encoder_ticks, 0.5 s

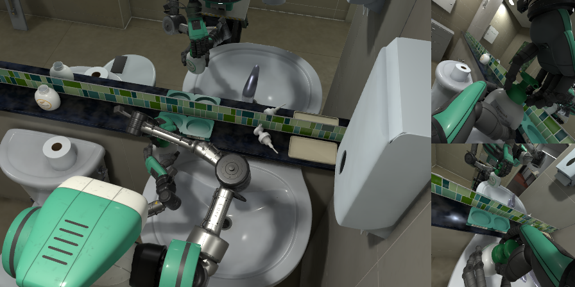R joints 112 18 -95 94 72 -96 100, 507 -1 1138, 0 0 -100, 90 -43 0, 39, tips 10 20 124, 21 73 126, 4 75 126, -12 68 122, -28 70 109. L joints 28 -1 -57 103 -64 -98 140, 508 -6 1080, 96 -12 -24, -15 -98 -13, 77, tips 12 -1 125, 21 -97 126, 4 -89 125, -12 -90 122, -27 -92 108. Torso joints 315. Base. Camera -324 -346 2310, 58 11 -80, 20 -98 1
3328,2247,965,3121,2868,954,3183,39,10,20,124,21,73,126,4,75,126,-12,68,122,-28,70,109,2367,2036,1395,3222,1319,938,3641,77,12,-1,125,21,-97,126,4,-89,125,-12,-90,122,-27,-92,108,315,0,0,2048

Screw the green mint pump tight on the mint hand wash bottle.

3326,2193,960,3052,2890,874,3292,23,24,55,112,20,55,121,4,61,122,-12,68,122,-27,70,109,2409,2016,1371,3170,1316,865,3670,62,17,-40,121,20,-82,129,5,-78,124,-12,-87,122,-27,-93,108,315,0,0,2048
